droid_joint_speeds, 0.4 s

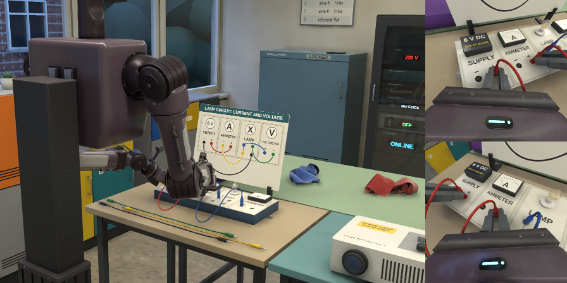R joints 13 2 -27 70 -13 -26 6, 600 28 914, 66 46 -60, 58 -81 1, 11. L joints 3 7 -4 80 -23 -27 4, 601 151 913, 73 -32 -60, -41 -91 0, 11. Torso joints 906. Base. Camera -906 -1023 1546, 81 54 -23, 56 -83 2

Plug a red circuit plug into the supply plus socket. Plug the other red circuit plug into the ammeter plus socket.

[0.00, 0.00, 0.00, 0.05, -0.01, -0.05, 0.01, 1.00, 0.00, 0.00, 0.00, 0.06, -0.01, -0.05, 0.02, 1.00, 0.000, 0.000, 0.000, 0.000]
